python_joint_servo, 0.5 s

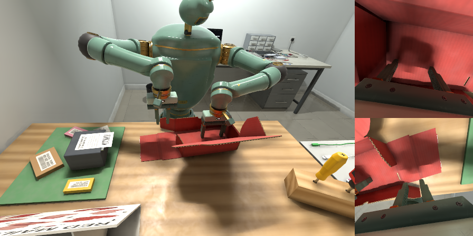R joints 124 34 -106 105 132 -95 93, 516 -134 95, 1 3 -100, 6 -100 -3, 30. L joints 107 26 -99 100 119 -98 107, 521 88 15, 1 0 -100, 5 -100 0, 79. Torso joints 188. Base. Camera 1044 -145 498, -80 11 -59, 9 99 5
right.servo_j([2.165, 0.592, -1.856, 1.825, 2.305, -1.654, 1.615])
right.gripper.move(0.030)
left.servo_j([1.860, 0.453, -1.721, 1.738, 2.069, -1.712, 1.863])
left.gripper.move(0.079)
torso.move(0.188)
base.move(0.000, 0.000, 0.000)

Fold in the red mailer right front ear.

right.servo_j([2.251, 0.716, -1.897, 2.212, 2.271, -1.603, 1.838])
left.servo_j([1.844, 0.440, -1.736, 1.725, 2.053, -1.712, 1.862])
left.gripper.move(0.080)
torso.move(0.187)
